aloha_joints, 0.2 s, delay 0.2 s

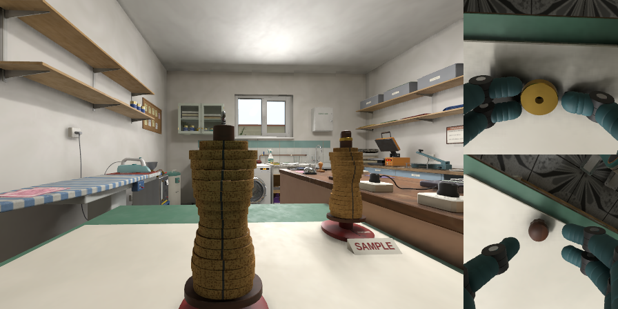R joints 106 107 -99 139 91 -69 -68, 320 -335 72, -2 1 -100, -51 86 2, 39, tips 0 -29 146, 12 28 147, -12 27 147. L joints 104 91 -107 135 80 -60 -23, 340 291 8, -1 -1 -100, 0 100 -1, 32, tips 0 26 129, 12 -23 130, -12 -23 130. Torso joints 425. Base. Head -1 0. Camera 191 -2 232, 100 -2 0, -2 -100 0
[1.820, 1.593, -1.867, 2.362, 1.390, -1.054, -0.404, 0.25, 0.000, 0.026, 0.129, 0.012, -0.023, 0.130, -0.012, -0.023, 0.130, 1.854, 1.863, -1.724, 2.424, 1.594, -1.204, -1.182, 0.31, 0.000, -0.029, 0.146, 0.012, 0.028, 0.147, -0.012, 0.027, 0.147, 0.425, 0.000, 0.000, 0.000, -0.020, 0.000]

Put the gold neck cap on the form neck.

[1.814, 1.591, -1.871, 2.357, 1.386, -1.048, -0.407, 0.24, 0.000, 0.029, 0.129, 0.012, -0.016, 0.131, -0.012, -0.017, 0.131, 1.856, 1.862, -1.722, 2.424, 1.595, -1.206, -1.179, 0.31, 0.000, -0.028, 0.146, 0.012, 0.027, 0.147, -0.012, 0.027, 0.147, 0.425, 0.000, 0.000, 0.000, -0.020, -0.001]
